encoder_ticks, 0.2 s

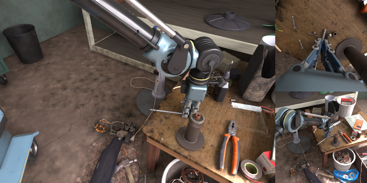R joints 97 84 128 1 89 -165, 141 -941 20, 0 -2 -100, -93 37 -1, 7. Camera -251 -660 530, 72 -15 -68, -20 -98 0
3150,3000,3504,2058,3062,166,7

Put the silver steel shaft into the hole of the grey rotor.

3150,2994,3501,2060,3062,167,6
